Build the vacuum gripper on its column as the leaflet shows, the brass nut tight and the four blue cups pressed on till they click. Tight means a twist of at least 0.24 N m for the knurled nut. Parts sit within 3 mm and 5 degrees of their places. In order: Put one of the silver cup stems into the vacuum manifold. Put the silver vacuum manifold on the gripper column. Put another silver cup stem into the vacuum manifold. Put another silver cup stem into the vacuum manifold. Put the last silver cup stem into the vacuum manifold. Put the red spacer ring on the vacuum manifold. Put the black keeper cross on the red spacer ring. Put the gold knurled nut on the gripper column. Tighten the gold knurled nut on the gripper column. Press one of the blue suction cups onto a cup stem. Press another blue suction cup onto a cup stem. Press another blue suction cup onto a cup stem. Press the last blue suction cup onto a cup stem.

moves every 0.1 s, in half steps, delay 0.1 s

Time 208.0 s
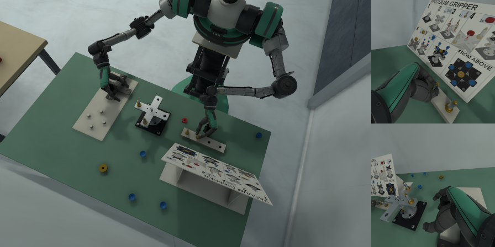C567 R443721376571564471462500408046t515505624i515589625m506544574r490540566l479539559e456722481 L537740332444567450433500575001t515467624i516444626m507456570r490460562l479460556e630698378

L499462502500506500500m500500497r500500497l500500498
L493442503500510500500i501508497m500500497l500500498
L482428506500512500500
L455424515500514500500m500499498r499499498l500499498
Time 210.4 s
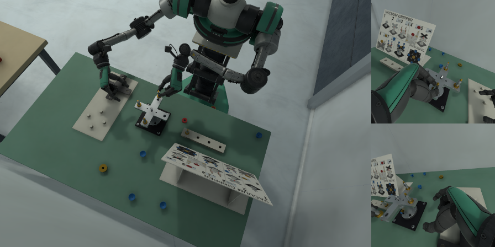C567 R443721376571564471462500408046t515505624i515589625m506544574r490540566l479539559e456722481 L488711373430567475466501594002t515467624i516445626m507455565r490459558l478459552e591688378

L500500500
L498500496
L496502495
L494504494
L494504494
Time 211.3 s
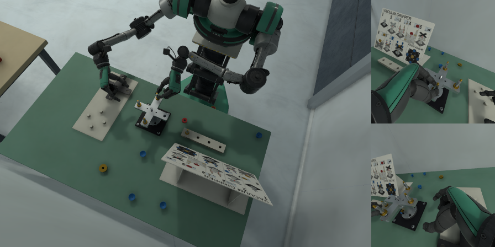C567 R443721376571564471462500408046t515505624i515589625m506544574r490540566l479539559e456722481 L487714371430567475466501594002t515467624i516445626m507455565r490459558l478459552e591689378

L500508500
L500510500
L502510501
L502508501
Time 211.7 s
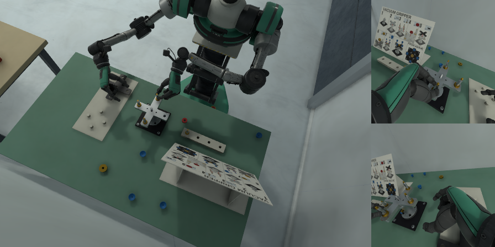C567 R443721376571564471462500408046t515505624i515589625m506544574r490540566l479539559e456722481 L487716371430567475466501594002t515467624i516445626m507455565r490459558l478459552e591690378

hold
hold
hold
L500502500t501494498i501505498m500500499r500499500
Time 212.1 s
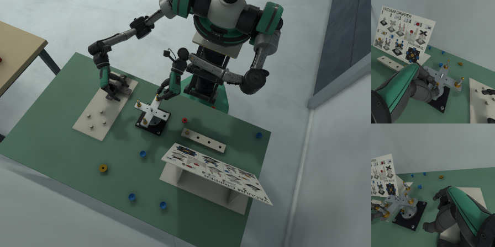C567 R443721376571564471462500408046t515505624i515589625m506544574r490540566l479539559e456722481 L487716371430567475466501594002t515467624i516445626m507455565r490459558l478459552e591691378

Lt500498499i500502499
L500502500t500501500i500499500m500500501r500501500
Lt500502500i500499500m500500501r500501500
Lt500502500i500498500
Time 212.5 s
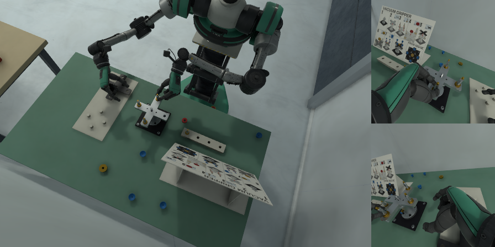C567 R443721376571564471462500408046t515505624i515589625m506544574r490540566l479539559e456722481 L487716371430567475466501594004t516468624i516443626m507455566r490459558l478459552e591691379

Lt500502500i500498500
Lt500505500i499493500m500500501r500500501l500500501
Lt500506500i499490500m500502504r500500503l501502503
Lt500503500i499492500m500501504l500501505
Lm500500502
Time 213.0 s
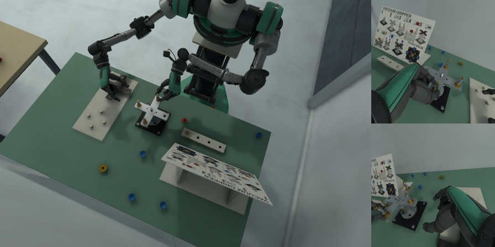C567 R443721376571564471462500408046t515505624i515589625m506544574r490540566l479539559e456722481 L487716371430567475466501594013t515474624i515435626m507456568r490459560l479461554e591691379

Lm500500502r500500502l500500503
L508484503m500500502r500500502
L517464506r500500502l501500502e510480495
L537458497m499500502r500500502e532478487
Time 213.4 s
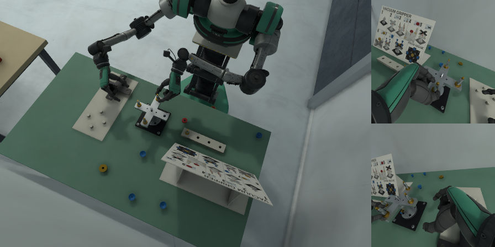C567 R443721376571564471462500408046t515505624i515589625m506544574r490540566l479539559e456722481 L488714371430567475466501594014t515474624i515433626m507457571r490459562l478461558e592689378

L560466483m499500502r500500502e556486483
L578494466500498500500t500501500i500499500m500500502r500500502e580500482
L584518453m500500502r500500502e594508486
L583538446e600514492
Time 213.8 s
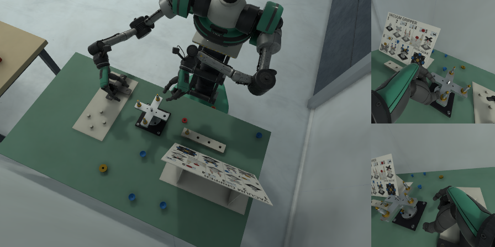C567 R443721376571564471462500408046t515505624i515589625m506544574r490540566l479539559e456722481 L501710367430567474466501594015t515474624i515432626m506457573r490459565l479461559e607688375

L582546445e600516499
L579550446e597514507
L577550444e595512514
L575554443502498501500e587510519
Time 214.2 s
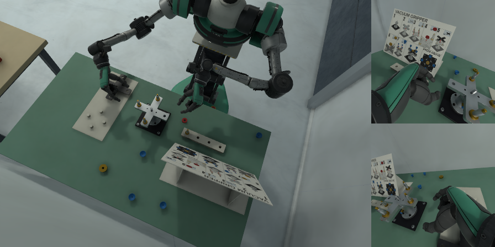C567 R443721376571564471462500408046t515505624i515589625m506544574r490540566l479539559e456722481 L517720355430567474466501594016t515475624i515431626m506457574r490459566l479461559e627691376

L573554444e581508522
L559552447e561508519
L540548454e538510514
L511540467e508512505
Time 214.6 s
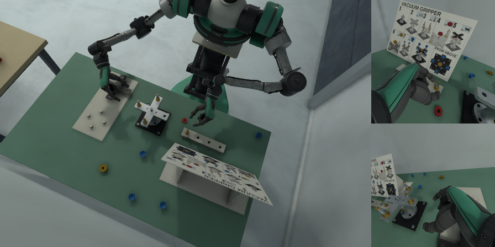C567 R443721376571564471462500408046t515505624i515589625m506544574r490540566l479539559e456722481 L531731344430567474465500594016t515475624i515431626m506457574r490459566l479461559e640693380

L485528479e482512498
L478516491e477508495
L489506498499498502500
hold
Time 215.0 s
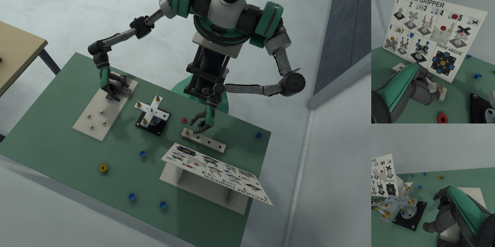C567 R443721376571564471462500408046t515505624i515589625m506544574r490540566l479539559e456722481 L529736340430567474465500594016t515475624i515431626m506457574r490459566l479461559e638695379

hold
hold
hold
L490506496
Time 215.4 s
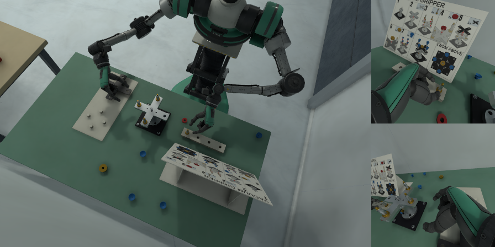C567 R443721376571564471462500408046t515505624i515589625m506544574r490540566l479539559e456722481 L529736340430566473464500593016t515475624i515431626m506457574r490459566l479461559e638695379

L483512494
L481514493
L483512494t500497500i500505500
L487510494t500495500i500507500
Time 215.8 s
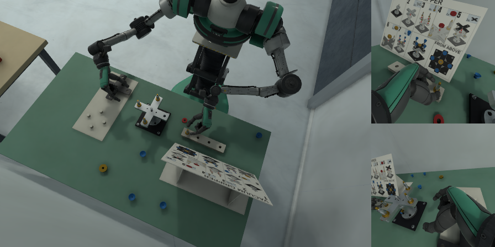C567 R443721376571564471462500408046t515505624i515589625m506544574r490540566l479539559e456722481 L525739339430566473464500593015t515474624i515432626m506457574r490459566l479461559e634697379

L488506497i500507499
Lt500495500i501507499
Li501506500
L500500500t499496500
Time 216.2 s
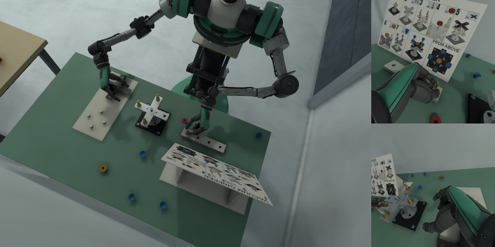C567 R443721376571564471462500408046t515505624i515589625m506544574r490540566l479539559e456722481 L524740338430566473464500593004t516468624i516441626m506457574r490459566l479461559e632697378

Lt499496500i500505500
Lt500495500i500501500
Lt500498499i500504498
Lt501494498i502509497m500500498r500500498l500500498
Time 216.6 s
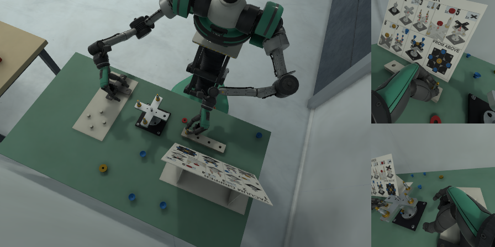C567 R443721376571564471462500408046t515505624i515589625m506544574r490540566l479539559e456722481 L524740338430566473464500593001t515466625i516442626m506457574r490459566l479461559e632697378

Li502510497m500500497r500500497
Lt501493498i501508498m500500497l501500497
Lm500500497r500500497
L500496500m500500497r500500497l501500498
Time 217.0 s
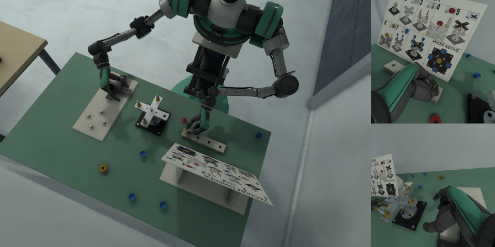C567 R443721376571564471462500408046t515505624i515589625m506544574r490540566l479539559e456722481 L524740338430566473464500593001t515466624i516444626m506456571r490460563l479461556e632697378

L500482500m500500497l500500498
L499462502t501494498i501506498m500500497r500500497l500500498
L495440504502502501500t501496499i501504499m500500497r500499498l500499498e500472493
L486426508503502499500m500500499l500499499e493466489
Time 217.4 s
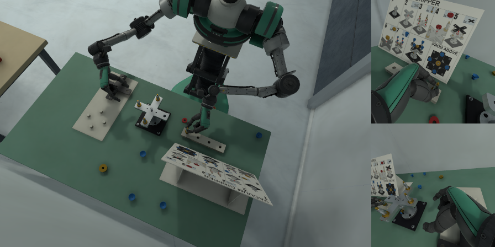C567 R443721376571564471462500408046t515505624i515589625m506544574r490540566l479539559e456722481 L523733338430566474465499594001t515466624i516444626m506456567r490459559l479460554e633695378

L467418519503502499500r500499500l500499500e471466486
L448416534t501494498i501505498l500500501e450472485
L431416542502502501500t501493498i501507498e434472485
L427428544t501492498i501508498m500500499e423474487
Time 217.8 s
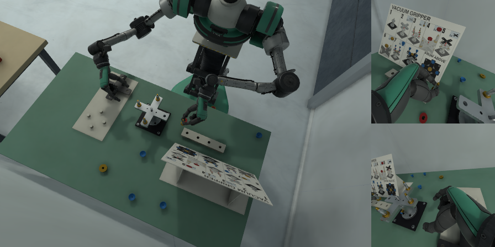C567 R443721376571564471462500408046t515505624i515589625m506544574r490540566l479539559e456722481 L514716344429566476466498594001t515466624i517444626m506456567r490459559l478460554e624688375

L428448540502502501500i501508497r500499499l500500499e424480493
L433468531m500499498
L446496518502500501500t501492498r499499498l500499498
L462514507502500501500
